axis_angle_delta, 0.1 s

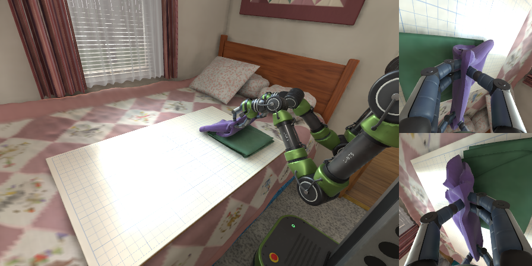R 577 -91 159, 50 -1 -87, -86 11 -50, 0, tips 0 -7 141, 12 8 144, -12 8 144. L 583 84 160, 49 -1 -87, 87 5 49, 0, tips 0 6 141, 12 -9 145, -12 -9 144. Base. Camera 144 853 614, 56 -64 -53, -71 -70 9

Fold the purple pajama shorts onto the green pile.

right position: -1.4 0.0 -1.2; thumb: 0.0 2.2 -1.4; index: 0.0 -2.0 -1.0; middle: 0.0 -2.0 -1.0
left position: -1.3 0.0 -1.2; gripper: 0.0; thumb: 0.0 -2.1 -1.3; index: 0.0 2.0 -1.0; middle: 0.0 1.9 -1.0
